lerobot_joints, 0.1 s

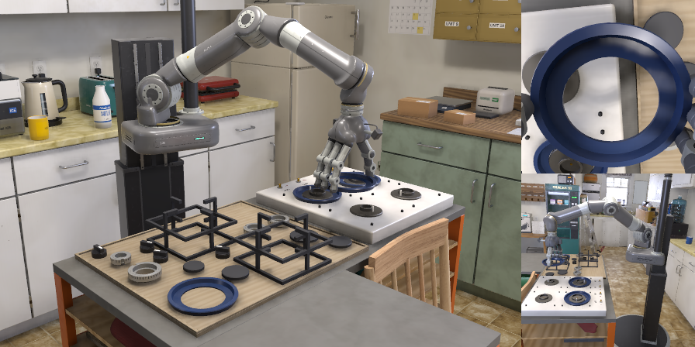R joints -50 53 -39 69 9 82 71, 655 332 170, 0 0 -100, 12 -99 0, 147, tips 0 -84 177, 30 81 180, 0 87 178, -30 82 180. Torso joints 810. Base. Camera 1862 -597 645, -84 45 -30, 48 88 0
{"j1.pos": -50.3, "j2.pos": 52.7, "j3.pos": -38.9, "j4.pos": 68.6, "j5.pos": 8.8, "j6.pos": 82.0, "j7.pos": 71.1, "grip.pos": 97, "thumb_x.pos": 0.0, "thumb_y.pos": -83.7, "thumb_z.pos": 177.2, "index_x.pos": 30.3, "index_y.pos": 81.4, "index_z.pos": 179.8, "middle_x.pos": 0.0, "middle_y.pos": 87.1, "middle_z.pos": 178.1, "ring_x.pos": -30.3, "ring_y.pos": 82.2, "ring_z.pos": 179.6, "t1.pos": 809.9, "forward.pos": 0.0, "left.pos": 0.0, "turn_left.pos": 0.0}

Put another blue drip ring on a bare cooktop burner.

{"j1.pos": -53.2, "j2.pos": 54.9, "j3.pos": -38.4, "j4.pos": 65.2, "j5.pos": 8.9, "j6.pos": 83.2, "j7.pos": 75.3, "grip.pos": 87, "thumb_x.pos": 0.0, "thumb_y.pos": -62.6, "thumb_z.pos": 181.2, "index_x.pos": 30.3, "index_y.pos": 73.4, "index_z.pos": 182.0, "middle_x.pos": 0.0, "middle_y.pos": 70.2, "middle_z.pos": 182.9, "ring_x.pos": -30.3, "ring_y.pos": 72.2, "ring_z.pos": 182.3, "t1.pos": 809.9, "forward.pos": 0.0, "left.pos": 0.0, "turn_left.pos": 0.0}
